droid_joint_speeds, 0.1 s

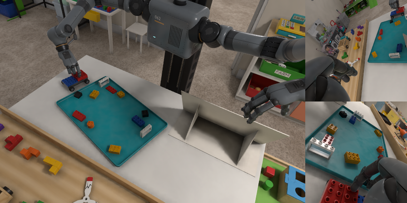R joints 21 88 -30 106 119 -60 -57, 485 -343 830, -5 1 -100, 34 94 -1, 20, tips 15 22 123, 26 72 124, 6 45 64, -14 43 56. L joints 41 98 -7 67 122 -104 -51, 459 561 1161, 0 0 -100, -62 78 0, 96, tips 17 13 122, 29 -106 123, 6 -107 125, -18 -107 121. Torso joints 578. Base. Camera 1008 502 1607, -59 -36 -72, -59 80 8

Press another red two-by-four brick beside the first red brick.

[0.04, -0.05, -0.07, 0.00, -0.11, 0.00, 0.08, 0.95, 0.000, 0.000, 0.000, 0.000, 0.000, 0.000, 0.000, 0.000, 0.000, 0.000, 0.000, 0.000, 0.01, 0.00, 0.00, -0.01, 0.00, 0.00, 0.00, 0.00, 0.000, 0.000, 0.000, 0.000, 0.000, 0.000, 0.000, 0.000, 0.000, 0.000, 0.000, 0.000, -0.001, 0.000, 0.000, 0.00]
